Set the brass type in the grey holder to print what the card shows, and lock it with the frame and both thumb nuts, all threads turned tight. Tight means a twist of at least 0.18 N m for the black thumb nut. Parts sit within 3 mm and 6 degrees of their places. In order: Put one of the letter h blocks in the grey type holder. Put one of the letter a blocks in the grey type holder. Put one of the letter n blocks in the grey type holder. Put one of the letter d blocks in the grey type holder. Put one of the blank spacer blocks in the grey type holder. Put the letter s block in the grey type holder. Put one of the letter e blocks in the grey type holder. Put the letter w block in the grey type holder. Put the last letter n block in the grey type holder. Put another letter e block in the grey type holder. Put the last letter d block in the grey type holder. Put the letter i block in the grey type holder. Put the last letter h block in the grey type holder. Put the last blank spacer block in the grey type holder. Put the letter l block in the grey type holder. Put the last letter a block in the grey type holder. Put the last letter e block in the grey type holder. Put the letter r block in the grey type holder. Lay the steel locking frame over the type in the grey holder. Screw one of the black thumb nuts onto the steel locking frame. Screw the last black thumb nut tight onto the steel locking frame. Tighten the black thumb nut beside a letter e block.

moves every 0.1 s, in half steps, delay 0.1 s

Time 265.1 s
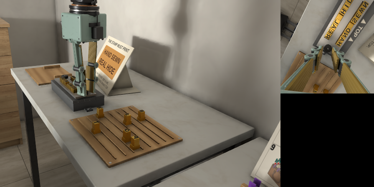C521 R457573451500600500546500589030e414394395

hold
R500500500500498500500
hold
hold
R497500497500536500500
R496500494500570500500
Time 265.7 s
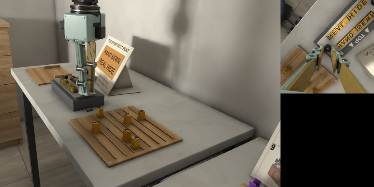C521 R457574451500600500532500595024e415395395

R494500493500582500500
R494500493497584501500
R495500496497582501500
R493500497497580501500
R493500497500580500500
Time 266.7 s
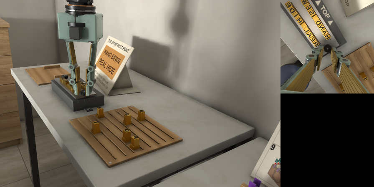C521 R454574450501600500599499487025e413393394

hold
R500500500499500502510
R500500500499500502506
hold
hold
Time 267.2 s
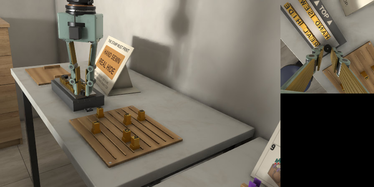C521 R454574450500600500599500486027e413393395

R503500499500482500500
R504500500500450500500
R506500501500428500500
R506500501500422500500
R507500503500420500500
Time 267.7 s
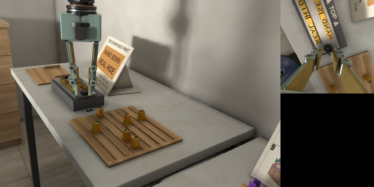C521 R455574450500600500598500518031e414393394

R507500505502420501500
R505500504500422500500
R505500504500422500500
R504500506500420500500
R505500504500434500469
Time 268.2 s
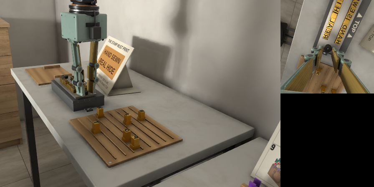C521 R457574451500600500560500580031e414394395

R501500503500466500500
hold
hold
hold
hold
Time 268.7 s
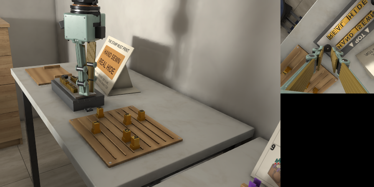C521 R457574451500600500533500595024e415395395

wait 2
R497500497500534500500
R496500494500570500500
R496500494500584500500
R494500493499584502500
R493500495497582501500
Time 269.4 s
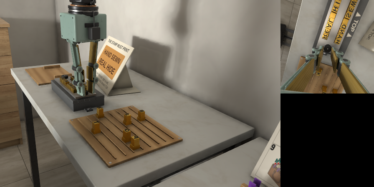C521 R456574450500600501573499568026e414394394

R493500497497580501500
R493500497497580501500
R495500498499580502500
R494500499500574500500
R496500500500546500500
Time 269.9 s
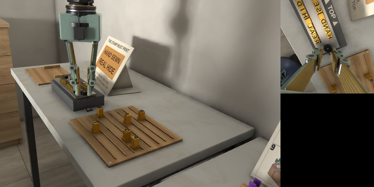C521 R455574449501600500600499500026e413393394

R499500502499516502500
hold
R500500500
R500500500500500500510
R500500500500500500505
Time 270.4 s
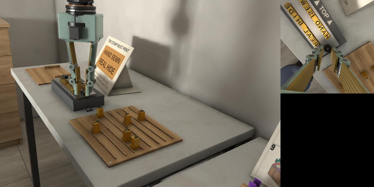C521 R454574450500600500599500486025e413393394

hold
hold
R500498500
R500484500
R499470502500498500500
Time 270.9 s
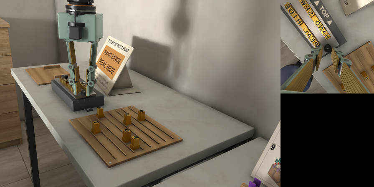C521 R454573450500600500599500486030e413393394

R489468515500486500500
R477476533500470500503
R459488558498448499503
R447496577500430500503
R439500589500422500500
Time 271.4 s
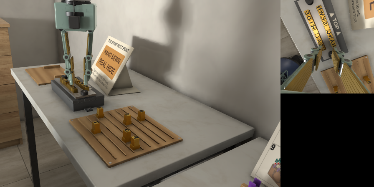C521 R448567459500600500599500516033e408390395

R438500591500420500500
R438500591502420501500
R441502585502424501500
R448500573504432502500
R457500564504444502500
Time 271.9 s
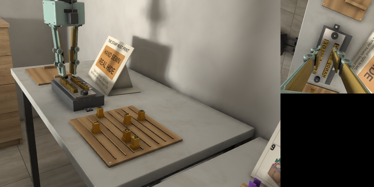C521 R432567482501600499563501578033e396397409

R468506549504456502500
R474510539504466502500
R484518521502478501500
R492526509502490501500
R497530503
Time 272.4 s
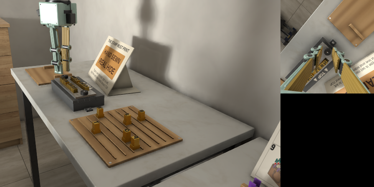C521 R424570493500600499533501594033e391402416

R500522500502500501467
hold
R500504500
hold
hold
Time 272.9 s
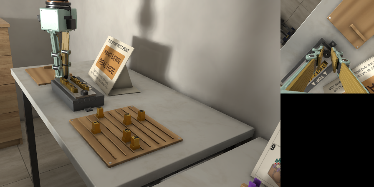C521 R424574493500600499532501595025e392405417

hold
R502500501502536501500
R503500503500570500500
R505500504500584500500
R505500504500586500500
R505500502501586498500
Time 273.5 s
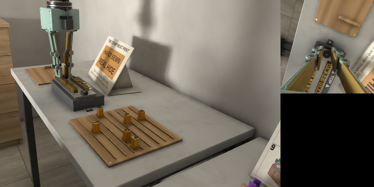C521 R425574494500600499573501569025e392406418

R505500502500584500500
R505500502500584500500
R506500501501584498500
R506500501501572498500
R503500499500542500500
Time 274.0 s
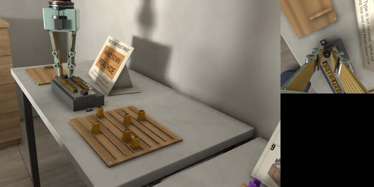C521 R427574495500600500600500498025e393406418

hold
R500500500
hold
R500500500501506498500
R502500501501526498500
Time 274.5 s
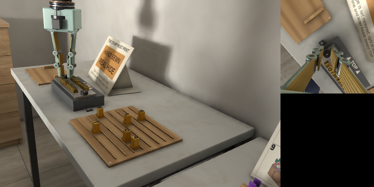C521 R427574495500600500599500486024e393406418

R503500499500538500500
R503500499499524502500
hold
R500500500
hold
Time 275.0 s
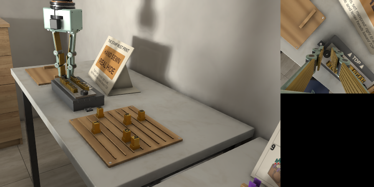C521 R427574495500600500595500468025e394406418

R500500500500502500510
R500500500500502500505
hold
hold
R500500500500490500500
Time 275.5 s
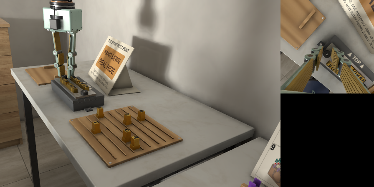C521 R427574495500600500595500467030e393406418

R496500500500458500500
R493500501500430500500
R493500501500418500500
R494500499500418500500
R493500497500418500500
